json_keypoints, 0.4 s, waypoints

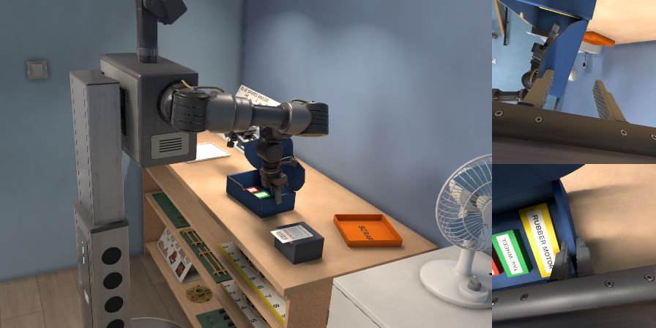R 505 -106 861, 26 0 -97, 1 -100 0, 9. L 576 171 976, 2 -97 -26, 100 2 0, 60. Base. Camera -500 -1391 1629, 52 77 -36, 84 -54 6
{"right": {"points": [474.5, -106.0, 976.7, 505.3, -91.1, 860.7, 505.5, -120.3, 860.7]}, "left": {"points": [573.5, 287.0, 1006.9, 615.9, 172.0, 975.5, 535.7, 170.3, 975.8]}, "base": [0.0, 0.0, 0.000]}

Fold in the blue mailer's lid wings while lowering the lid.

{"right": {"points": [474.6, -104.2, 977.3, 505.5, -90.8, 861.4, 505.7, -118.0, 861.5]}, "left": {"points": [570.9, 249.2, 1006.5, 613.3, 134.1, 975.2, 533.0, 132.4, 975.6]}}
